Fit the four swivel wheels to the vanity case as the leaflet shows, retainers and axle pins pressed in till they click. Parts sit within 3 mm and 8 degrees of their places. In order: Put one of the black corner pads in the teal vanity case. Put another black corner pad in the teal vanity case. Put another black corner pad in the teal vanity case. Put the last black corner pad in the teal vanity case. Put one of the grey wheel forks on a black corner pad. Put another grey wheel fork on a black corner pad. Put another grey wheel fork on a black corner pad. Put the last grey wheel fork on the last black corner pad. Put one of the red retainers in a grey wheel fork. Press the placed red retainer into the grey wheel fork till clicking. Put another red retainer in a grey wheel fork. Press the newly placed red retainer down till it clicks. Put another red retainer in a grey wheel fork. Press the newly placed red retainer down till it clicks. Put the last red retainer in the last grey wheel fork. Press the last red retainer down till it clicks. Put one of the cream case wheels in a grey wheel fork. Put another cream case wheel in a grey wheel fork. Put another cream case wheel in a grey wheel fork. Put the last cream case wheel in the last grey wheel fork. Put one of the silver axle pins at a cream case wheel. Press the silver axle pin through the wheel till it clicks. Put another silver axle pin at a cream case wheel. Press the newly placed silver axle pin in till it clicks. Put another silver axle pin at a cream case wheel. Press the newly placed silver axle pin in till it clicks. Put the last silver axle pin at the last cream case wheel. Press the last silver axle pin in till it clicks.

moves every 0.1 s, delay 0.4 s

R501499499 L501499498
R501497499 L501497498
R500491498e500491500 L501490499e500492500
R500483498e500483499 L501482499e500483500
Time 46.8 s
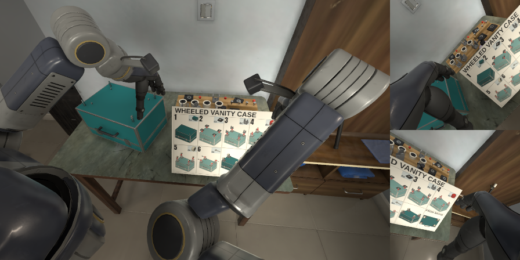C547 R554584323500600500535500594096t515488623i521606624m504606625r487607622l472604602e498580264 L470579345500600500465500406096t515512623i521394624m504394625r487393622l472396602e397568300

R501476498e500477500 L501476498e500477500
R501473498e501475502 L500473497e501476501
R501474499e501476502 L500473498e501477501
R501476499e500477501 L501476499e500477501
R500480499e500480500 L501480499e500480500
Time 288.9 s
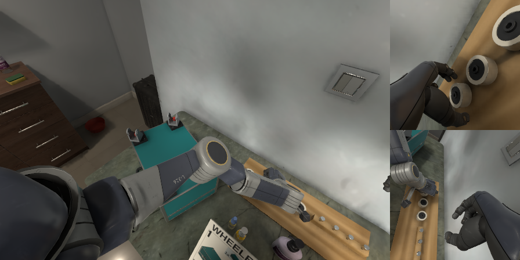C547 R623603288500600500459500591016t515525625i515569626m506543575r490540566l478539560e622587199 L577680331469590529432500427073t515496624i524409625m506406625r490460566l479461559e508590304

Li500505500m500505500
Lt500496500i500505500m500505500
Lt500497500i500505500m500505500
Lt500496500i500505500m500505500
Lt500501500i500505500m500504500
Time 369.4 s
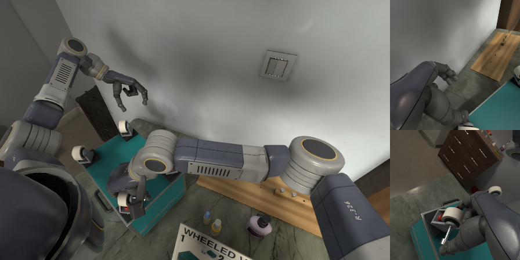C547 R456624295500600500400500505058t515497625i515596626m506543573r490540565l479539559e559577293 L444604373522590463414500448062t515492624i524415625m507415626r490460566l479461560e406581307

R501499498500502501500t500513501i500491500
R501499498500502500500t500512500i500491499
Rt500506500i500491500
R500499499t500502501i500496501m500500499r500500499
R499499499t501520500i501478500m500500497r500500498l501500498
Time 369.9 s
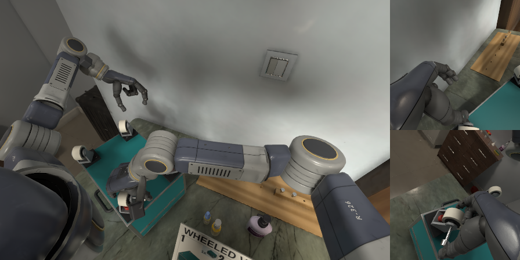C547 R456624295500600500400500506062t515494624i515598626m506543575r490540566l478539559e560577293 L444604373522590463414500448062t515492624i524415625m507415626r490460566l479461560e406581307

R499499499t502543495i503459494r500500497
R498500499t504557486i505446485m500500497r500500497l501500497
R499500499i506449484m500500497r500500497
R499500499t504551481i506447478m500500497r500500497l501500498
R500500498t504544480i506446476m500500497r500500497l500500498
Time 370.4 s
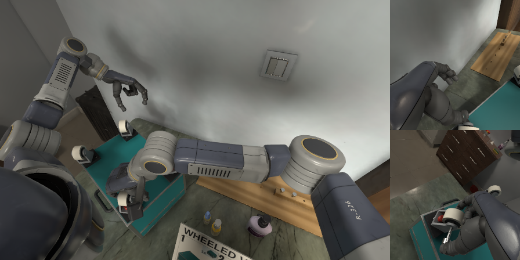C547 R456624295500600500400500508047t515504625i515588626m506544573r490540565l479539558e560577293 L444604373522590463414500448062t515492624i524415625m507415626r490460566l479461560e406581307

R499499498t503538485i506453482m500500497r500500497l500500498
R497499499t502529490i505460488m500500497l500500498
R496498499t500520495i504468493m500500497r500501497l500501498
R497499499t500513497i501477496m500500497l500501498
R498499499t501499500i496498500m500500508r500500507l500499506
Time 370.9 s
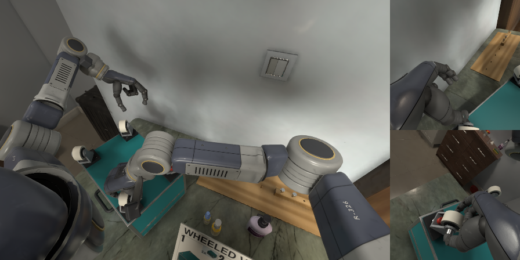C547 R455624295500600500400500508027t516521624i515582625m506544568r490540561l479540555e558577293 L444604373522590463414500448062t515492624i524415625m507415626r490460566l479461560e406581307

Ri498499500m500499508
R500499499501501501500t501503500i499499500m500499507
Rt501504500m500501503
R501499498500500500500t501505500i500497500
Rm500501501
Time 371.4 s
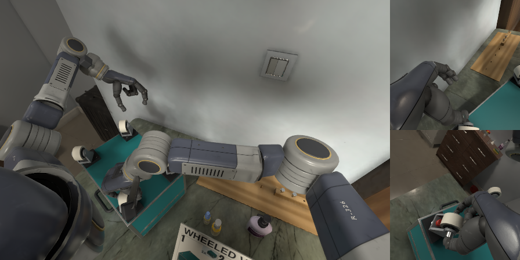C547 R453624295500600500400500508032t514514624i515578625m506543569r490540562l479539556e557577293 L444604373522590463414500448062t515492624i524415625m507415626r490460566l479461560e406581307

Rt500506500i500496500
Rt500506500
R501499498500501500500i501495499
R501499498500505500500t501507500
R502500499500508500500
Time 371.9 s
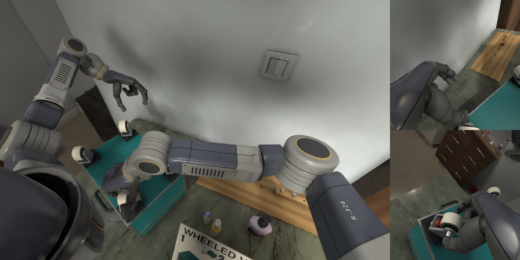C547 R453624295500600500400500508032t515514624i514579626m506544574r490540566l478539559e557577293 L444604373522590463414500448062t515492624i524415625m507415626r490460566l479461560e406581307

R502499498500511500500t501508499i501495499
R502499498500512500500i501494499
R502499498501513501500t501508499
R502499497501514501500t501508499i500493500
R502499497500514500500t501509499e497496501
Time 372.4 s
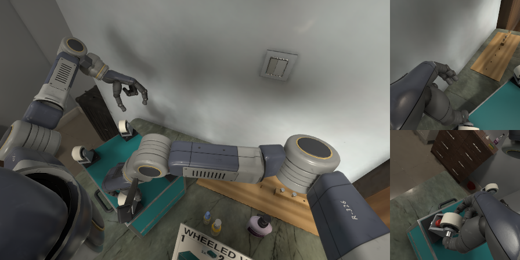C547 R453624295500600500401500517031t515515625i515579625m506544574r490540566l478539559e557577293 L444604373522590463414500448062t515492624i524415625m507415626r490460566l479461560e406581307

R502499497500514500500
R502499498500515500500i500492499
R502500498500514500500t501510499
R502500497500513500500i501491499
R501499497500512500500
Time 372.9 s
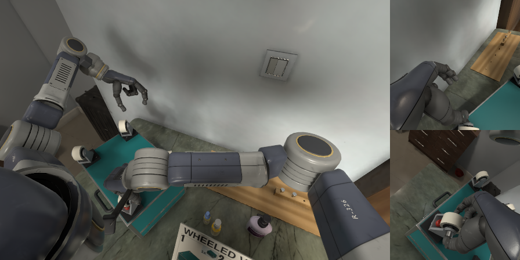C547 R454624295500600500408500538031t515515625i515579625m506544574r490540566l478539559e557575293 L444604373522590463414500448062t515492624i524415625m507415626r490460566l479461560e406581308

R501499498500511500500i501491499e493498500
R501499498501509500500t501511499i501490499
hold
hold
Ri501490499
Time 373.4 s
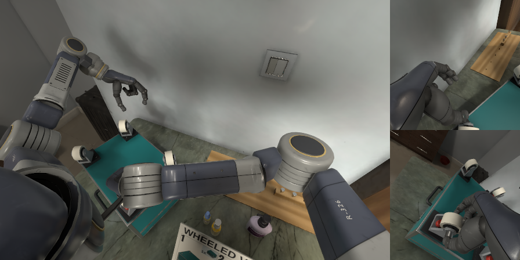C547 R455623294500600500422500562031t515515625i515579625m506544574r490540566l478539559e554575293 L444603373522590463414500448062t515492624i524415625m507415626r490460566l479461560e406581308

Rt501512498
Rt500505499i500497500
Rt500497500i500505500
Rt500495500i500507500
Rt500493500i500508500
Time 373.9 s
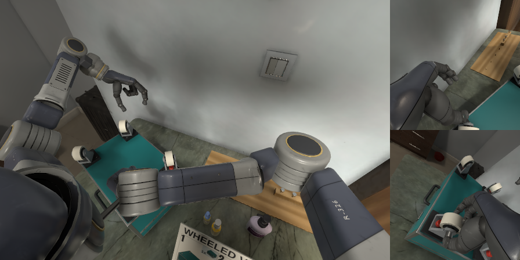C547 R455624294500600501425500567031t515515625i515578625m506544574r490540566l478539559e552575293 L444604373522590463414500448062t515492624i524415625m507415626r490460566l479461560e406581308

Rt500492500i500507500
Rt500493500i500505500
hold
hold
hold
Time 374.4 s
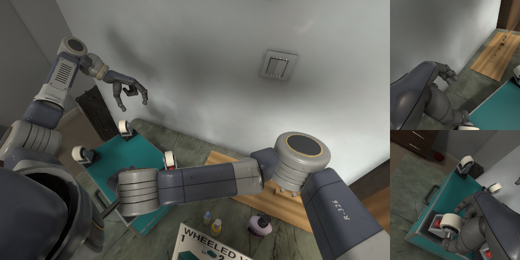C547 R455624294500600501425499567040t515509624i515586626m506544574r490540566l478539559e552575293 L444604373522590463414500448062t515492624i524415625m507415626r490460566l479461560e406581307

hold
R501498498
R501492498
R501484499
R501476499
R500473498e498484502
R500477498e499484502
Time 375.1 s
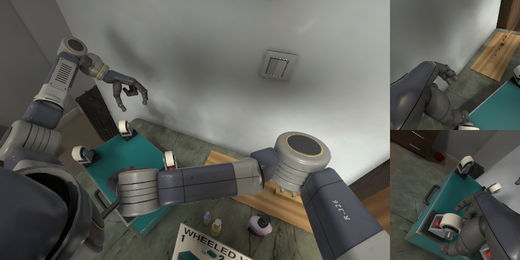C547 R455623294500600501425499567048t515504624i515590626m506544574r490540566l478539559e552575293 L444604373522590463414500448062t515492624i524415625m507415626r490460566l479461560e406581307

R501484498
R501492498
hold
hold
hold
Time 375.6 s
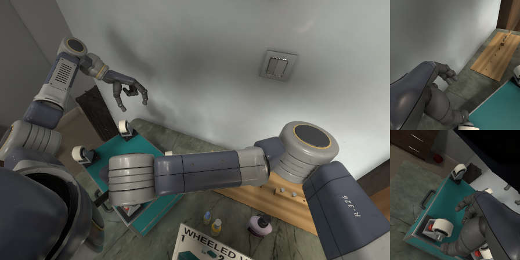C547 R455612294500600501425499567048t515504624i515590626m506544574r490540566l478539559e552568294 L444604373522590463414500448062t515492624i524415625m507415626r490460566l479461560e406581307

Rt500499500i501502500m500500502
R501499499t500495500i503506500m499502515
Rt500490500i506511500m498514537
Rt500487499i506513499m499545546
Rt500489498i506509498m501558533
Rt500494499i503504499m502547513
Rm502524501
hold
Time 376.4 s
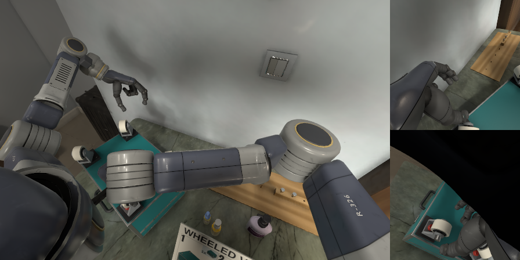C547 R455610294500600501425499567057t515498624i518597626m505545592r490540566l478539559e552567294 L444604373522590463414500448062t515492624i524415625m507415626r490460566l479461560e406581308

hold
hold
R510501501500501500500t500505501i500498500m500498500
R522504504500501499500t500515501i500490501m500489500
R536506507501501499500t500516501i500487501m500487500
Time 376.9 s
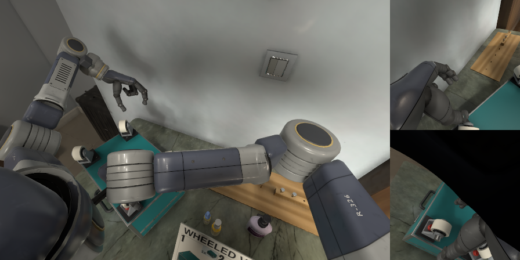C547 R455610294500600501425499567096t515488623i524605624m507606625r490540566l478539559e552567294 L444604373522590463414500448062t515492624i524415625m507415626r490460566l479461560e406581307

R546508510501502499500t500513500i500487500m500488500e544506496
R554509511501502498500t500513500i500488500m500488500e551504492
R557510512501502498500t500513500i500488500m500488500e555504487
R558510512501503498500t500508500i500488500m500488500
R558510512502503498500t500505500i500495500m500495500
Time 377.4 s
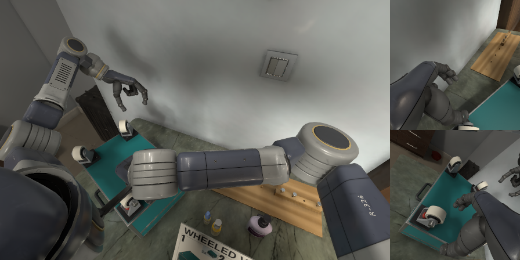C547 R464612296501600501426500568081t515501624i523596625m507597625r490540566l478539559e561569294 L444604373522590463414500448062t515492624i524415625m507415626r490460566l479461560e406581308

R558512511502502497500i500496500m500495500e553505471
R558512510501502498500t500504500i500498500m500498500e549503466
R558512509501502498500t501518497i499490499m499491498r500500498l501501498e548504461
R558513508501503498500t500504500i500497500m500497500r499500500l501500500e543503458
R558513508502503498500t500496500i501502500m500500501r500500501l500500501e538502455
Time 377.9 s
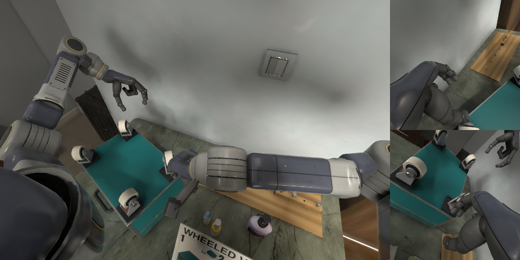C547 R497618304504600504430500571048t515516624i523578625m507580625r490540566l478539559e590572286 L444603373522590463414500448062t515492624i524415625m507415626r490460566l479461560e406581307

R559514507502503497500m500503501e534500453
R559515505502503497500e529499452
R558515504501503498500i500501500e524499452
R558515503501502498500e519496454
R559516503502502498500e514496456
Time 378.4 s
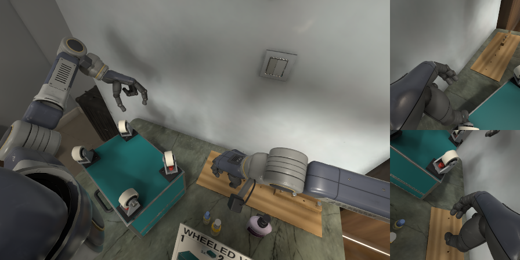C547 R525624310507600506433500574036t515523624i523574625m506575625r490540565l479539559e615574264 L444604373522590463414500448062t515492624i524415625m507415626r490460566l479461560e406581307

R559517502502503498500e511496458
R558517500502503498500
R557517499502503497500
R557518498501503497500
R557519496501503498500
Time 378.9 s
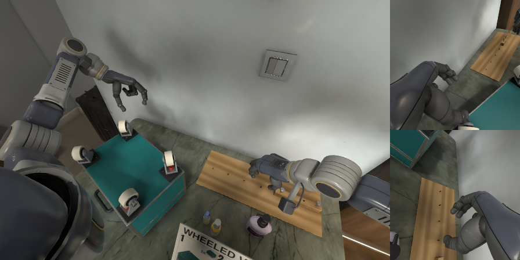C547 R560634313512599509437501578044t515517624i524577625m506577625r490540566l478539560e628573238 L444604373522590463414500448062t515492624i524415625m507415626r490460566l479461560e406581308

R557520495502503498500e499504476
R557520494502502497500
R556520493502502497500
R553519493502503497500
R548518494e495516490
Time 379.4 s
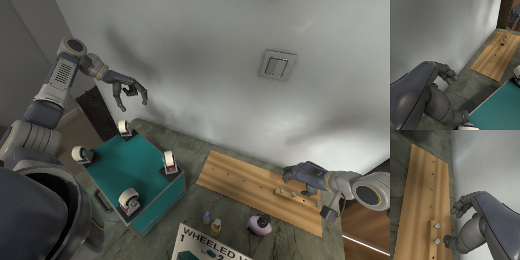C547 R589643313516598510441501581044t515517624i524577625m506577625r490540566l478539560e630574219 L444604373522590463414500448062t515492624i524415625m507415626r490460566l479461560e406581308

R537514495501501498500e496512495
R526509496501501498500e497509497
R512504497501501499500
hold
R500499499
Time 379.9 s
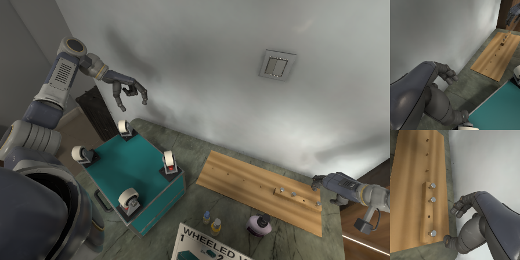C547 R620655310520597513445501584044t515517624i524577625m506577625r490540566l478539560e627581209 L444604373522590464414500448062t515492624i524415625m507415626r490460566l479461560e405581308

hold
R499501499t500504500i500496500m500496500
R496509499t500505500i500495500m500495500
R494517498i500495500m500495500
R493524497t500504500i500495500m500495500
R493527497i500495500m500495500e495514503
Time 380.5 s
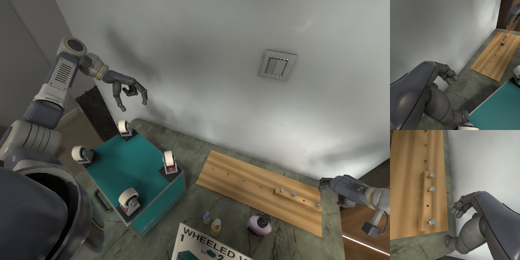C547 R625656309522597514446500584044t515517624i524577625m506577625r490540566l478539560e627583208 L444604373522590463414500448062t515492624i524415625m507415626r490460566l479461560e405581308

R495525497t500503500i500495500m500495500e495513504
R498520498t500503500i500495500m500495500e496512504
R499511499t500503500i500495500m500495500
Rt500503500i500495500m500495500
Rt500503500i500495500m500495500
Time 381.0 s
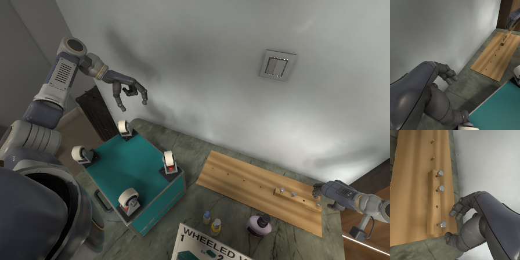C547 R623665309521597513446500584032t515523624i524570625m506570625r490540566l478539560e625589209 L444604373522590463414500448062t515492624i524415625m507415626r490460566l479461560e405581308

Rt500504500i500495500m500495500
R500500499t500504500i500495500m500495500
Rt500504500i500495500m500495500
Rt500504500i500494500m500495500
Rt500499500i499500500m500495500
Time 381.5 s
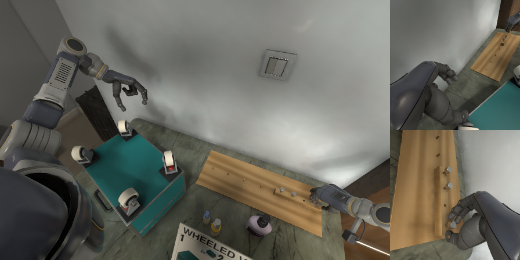C547 R622672308522597514446500584019t515527624i524561625m506561625r490540566l478539560e624592209 L444603373522590463414500448062t515492624i524415625m507415626r490460566l479461560e405581308

Rt500504499i499497499m500498499
Rt501515496i498493497m500495497r500500498l501500498
Rt501520493i498490496m500493495r500500497
Rt501518494l501500497
Rt501518494i498489496m499491496r500500497l501500497
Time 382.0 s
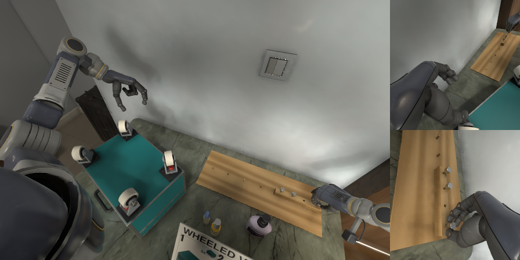C547 R622672308522597514446500584010t515531625i524556626m506555626r490540566l478539560e624592209 L444603373522590463414500448062t515492624i524415625m507415626r490460566l479461560e406581308

Rt501517495r500500497
R500498499r500500497l500500498
R500491499r500500497l500500498
R500483499
R500478499r500501497l500501498
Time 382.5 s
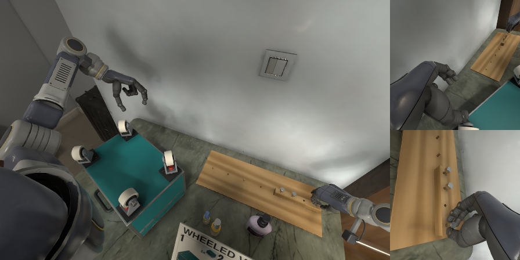C547 R622672308522597514446500584007t515533624i524556626m507555625r490540563l479539557e623592209 L444603373522590463414500448062t515492624i524415625m507415626r490460566l479461560e405581308

R499477499
R492476500500501502500e506483500
R481478502499503504500r499501499l500501499
R465492505498506508500
R450506507498510511500
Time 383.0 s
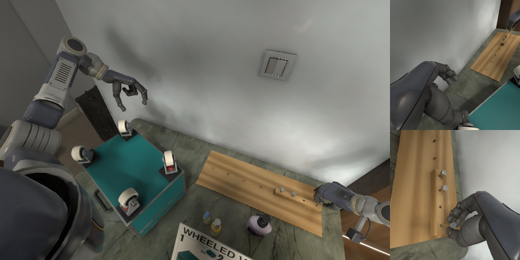C547 R622666308522597514446500584007t515533624i525555626m506554625r491540559l479539553e625589208 L444603373522590463414500448062t515492624i524415625m507415626r490460566l479461560e405581308

R443511508498512514500t502518494r500501499l500501499
R442509508497512515500t502519493m500491495e497514519
R442502508495512516500t502521492i497488496m500490495r500501499e495517521
R442495509492511517500t502518494i497490497m500492496r500501499e493519522
R444488509489510518500t502520493i496489496m499490495e493516526
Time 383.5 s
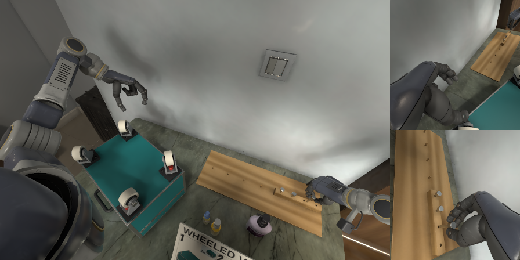C547 R607660310512599510454497589007t515533624i525555626m506554625r490542557l478541552e627583211 L444603373522590463414500448062t515492624i524415625m507415626r490460566l479461560e405581308

R445483508487509519500t502522492i496488495m498489494e494511530
R446478508487509519500t502520493i497488495m498490495e495506532
R448475508487508518500t502522491i497487494m499489494e494504532
R450473507487508519500t503525490i497486494m500489494e492504531
R451472507486508520500e490505530
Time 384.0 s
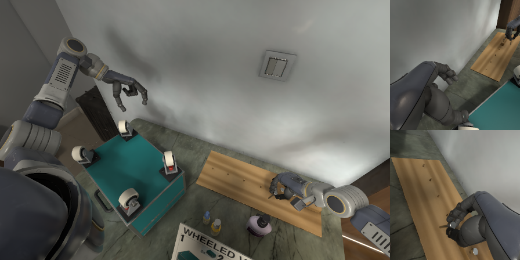C547 R575660315483599497475498597007t516533624i524555626m507554626r490543556l478542551e624592222 L444604373522590463414500448062t515492624i524415625m507415626r490460566l479461560e406581308

R452471507485508520500e488506529
R453471507485508519500t502524490e487505528
R457474506482508518500e486504528
R462477505479508518500e485504527
R464477505478508518500e484505525
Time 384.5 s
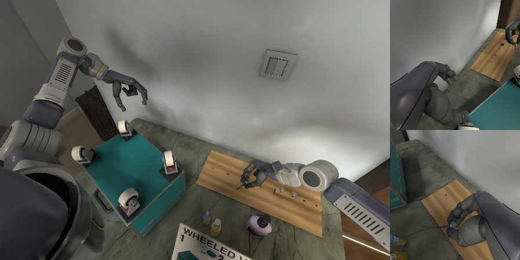C547 R545646318449583479487517598006t516534624i524555626m506554625r490543556l478542551e620595239 L444604373522590463414500448062t515492624i524415625m507415626r490460566l479461560e406581308

R464477505478507518500e483506523
R465477504479507518500e483506520
R468479503481506516500
R476484502486505512500
R484489501490504508500t501517495i498489496m500492496
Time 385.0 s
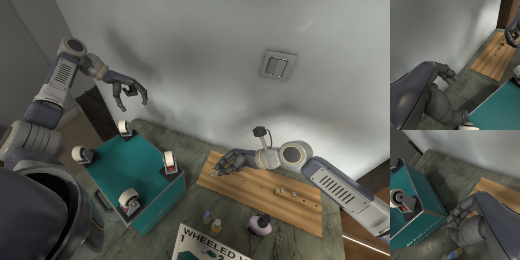C547 R521631321421550464491548587006t516534624i524555626m506554625r490543556l478542551e613597254 L444604373522590463414500448062t515492624i524415625m507415626r490460566l479461560e406581307

R492494500495502505500
hold
R501499498t501518494i497490496
hold
hold
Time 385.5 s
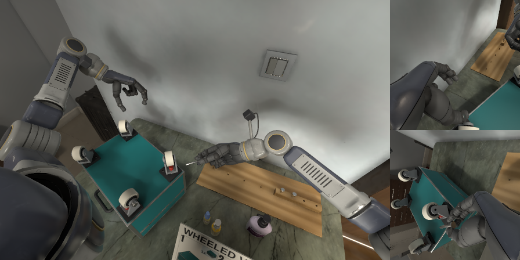C547 R506621323409518462484569571006t516534624i524555626m506554625r490543556l478542551e605600261 L444604373522590463414500448062t515492624i524415625m507415626r490460566l479461560e406581307

hold
R505495501
R510491504
R512490505
R511491505500499500500
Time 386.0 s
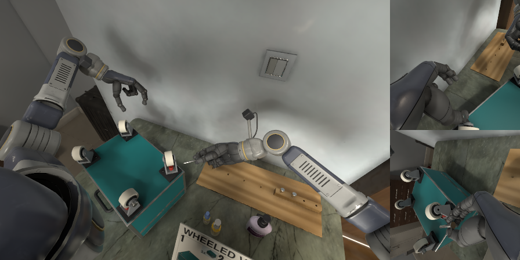C547 R505620324408514463483571569007t515533624i525555626m507554625r490543556l478542551e605601261 L444604373522590463414500448062t515492624i524415625m507415626r490460566l479461560e406581307

R507493502
hold
hold
hold
Rt502518494
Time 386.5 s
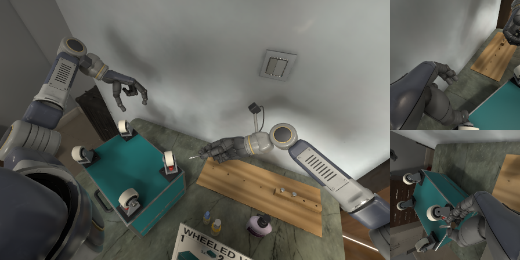C547 R509616326409514462482571569007t515533624i525555626m507554625r490543556l478542551e606599262 L444604373522590463414500448062t515492624i524415625m507415626r490460566l479461560e406581307

hold
hold
R500501498
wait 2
R501499499
R501499500
R498502504
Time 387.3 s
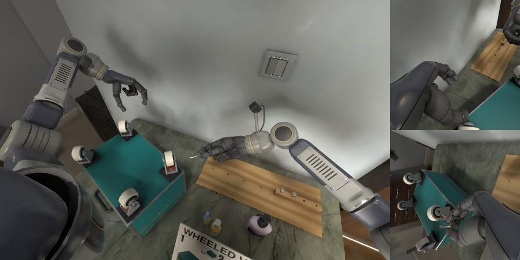C547 R509616326409514462482571568007t515533624i525555626m507554625r490543556l478542551e606599262 L444604373522590463414500448062t515492624i524415625m507415626r490460566l479461560e406581307

R495506510
R490510518
R487513525t503518493m499492496e480497522
R486514527
R488513527t503519493
R490511521t503522492i496488495m499491495
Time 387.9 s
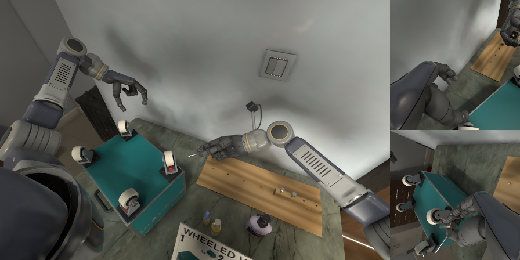C547 R508618330409514462482571568007t515533624i525555626m507554625r490543556l478542551e604599264 L444604373522590463414500448062t515492624i524415625m507415626r490460566l479461560e406581308

R493507514t503524491i496487494m499489494
R497503506t503522492i497488495m499490495
Rt502517494i498489496m499493497
hold
hold
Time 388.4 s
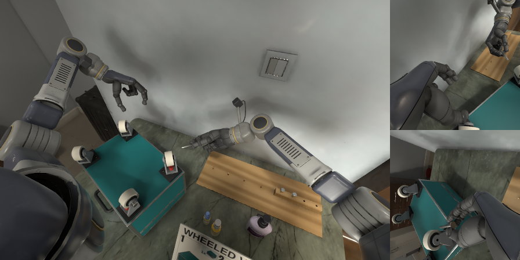C547 R501624342409514461482571568006t516533624i524555626m506554625r490543556l478542551e592598274 L444604373522590463414500448062t515492624i524415625m507415626r490460566l479461560e406581307

R503499490
R504498482499499501500
R504498477
R502498477500499502500e511505488
R497498483
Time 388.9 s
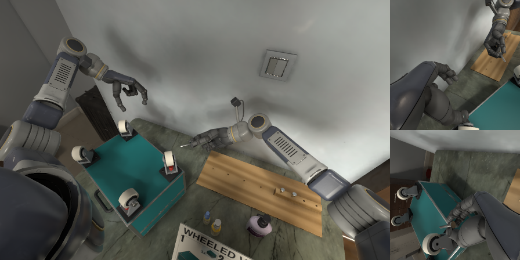C547 R500625344409514462482571569006t516533624i525556626m505554625r490543556l478542551e590598276 L444604373522590463414500448062t515492624i524415625m507415626r490460566l479461560e406581307

R492499491
R493500496
hold
hold
hold
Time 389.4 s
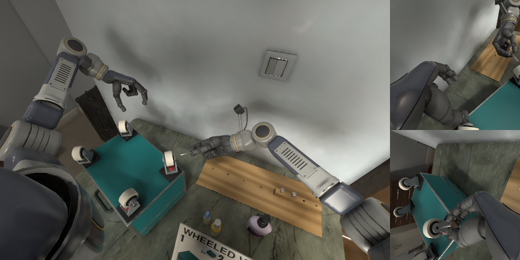C547 R501625335409512461480570568006t516534624i525556626m505554625r490543556l478542551e596601270 L444604373522590463414500448062t515492624i524415625m507415626r490460566l479461560e406581307

Rt501517494
hold
R500499498500500499500
R498499497
R497499497500501499500
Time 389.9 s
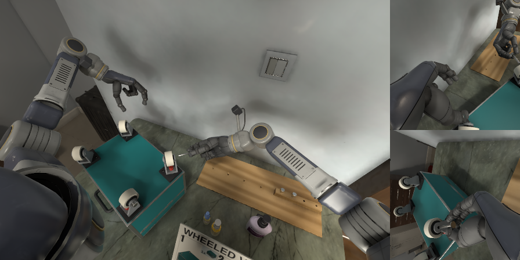C547 R499625334409512460480571568006t516534624i525556626m505554625r490543556l478542551e595601270 L444604373522590463414500448062t515492624i524415625m507415626r490460566l479461560e406581307

R497500497
R498500497
R498500497
R498500498
R497500498
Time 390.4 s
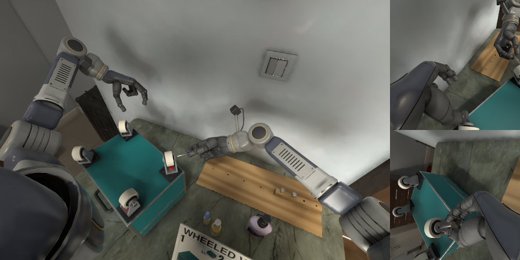C547 R498625334409513461481571568006t516534624i525555626m505554626r490543556l478542551e595601270 L444604373522590463414500448062t515492624i524415625m507415626r490460566l479461560e406581307

R497499498
R496499497
R496499497
R496499497
R497499497t501516494i496488495
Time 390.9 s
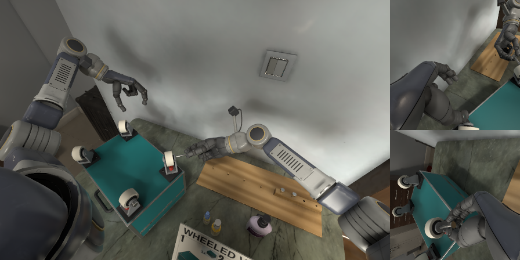C547 R497625333409513461481571568006t516534624i525555626m505554626r490543556l478542551e595601270 L444604373522590463414500448062t515492624i524415625m507415626r490460566l479461560e406581307

R497499497
R497499498
R497499498
hold
hold
